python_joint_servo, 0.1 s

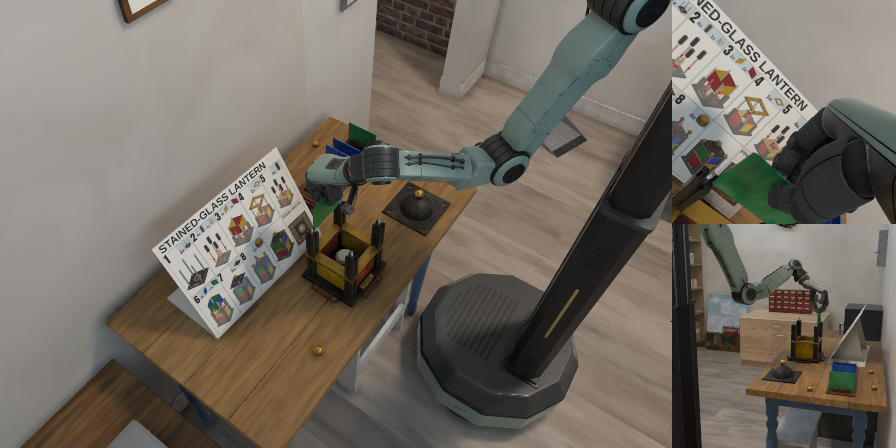R joints -58 20 96 -40 -95 45, 491 412 269, 10 -13 -99, 99 -1 10, 0, tips 19 48 148, 30 64 149, 8 65 149, -14 51 68. Torso joints 822. Base. Camera -16 1113 1285, 34 -51 -79, -82 -57 1
arm.servo_j([-1.012, 0.358, 1.670, -0.691, -1.655, 0.787])
arm.gripper.move(0.000)
arm.move_thumb(0.019, 0.048, 0.148)
arm.move_index(0.030, 0.064, 0.149)
arm.move_middle(0.008, 0.065, 0.149)
arm.move_ring(-0.014, 0.051, 0.068)
torso.move(0.822)
base.move(0.000, 0.000, 0.000)

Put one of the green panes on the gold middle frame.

arm.servo_j([-1.012, 0.354, 1.660, -0.690, -1.644, 0.797])
arm.move_thumb(0.021, 0.065, 0.142)
arm.move_index(0.029, 0.056, 0.147)
arm.move_middle(0.007, 0.057, 0.146)
